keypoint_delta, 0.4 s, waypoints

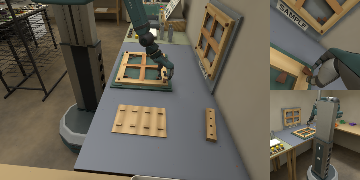R 168 502 750, -1 100 -4, 94 0 -35, 14, tips 15 26 125, 15 67 125, 6 44 75. Base. Camera 1366, 1 62 79, 100 -1 0

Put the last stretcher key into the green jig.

R499512498507500503498500505t500500500i500500500m500500500 B500500500
